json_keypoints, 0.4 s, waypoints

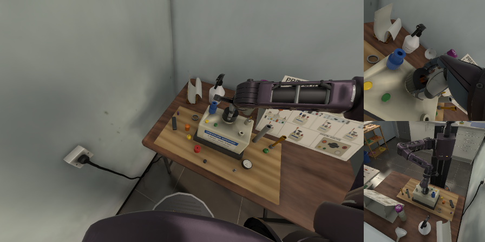R 496 -158 204, 0 1 -100, 94 -33 0, 53, tips 12 6 104, 20 72 105, 6 72 105, -8 34 49, -18 33 45. Base. Camera 124 6 611, 59 8 -80, 12 -99 0
{"arm": {"points": [496.6, -158.9, 323.7, 461.8, -146.0, 203.9, 530.9, -170.1, 203.5], "thumb": [11.9, 6.4, 104.4], "index": [20.4, 71.7, 105.1], "middle": [5.6, 72.5, 105.0], "ring": [-7.8, 33.6, 49.0], "little": [-17.6, 33.0, 44.5]}, "base": [0.0, 0.0, 0.000]}

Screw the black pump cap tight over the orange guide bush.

{"arm": {"points": [495.8, -158.5, 323.7, 486.8, -129.9, 203.8, 505.8, -186.2, 203.6], "thumb": [13.8, 24.0, 103.5], "index": [19.2, 60.6, 104.3], "middle": [5.2, 63.1, 104.0], "ring": [-8.8, 34.6, 47.2], "little": [-17.6, 34.0, 43.7]}, "base": [0.1, 0.3, 0.000]}
